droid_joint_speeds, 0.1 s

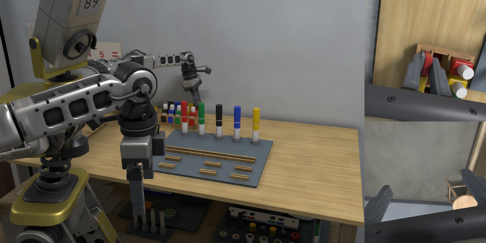R joints 9 110 12 120 118 -98 32, 301 -364 1127, 0 0 -100, 0 100 0, 110. L joints 64 77 -68 36 -77 76 -63, 379 700 913, 25 -8 -97, -31 -95 -1, 15. Torso joints 426. Base. Camera 423 -987 1524, -7 92 -38, 100 6 -4

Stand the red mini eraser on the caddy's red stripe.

[0.00, 0.00, 0.00, 0.00, 0.00, 0.00, 0.00, 0.00, -0.07, -0.04, 0.00, -0.08, 0.06, -0.05, -0.07, 0.92, 0.000, 0.000, 0.000, 0.00]
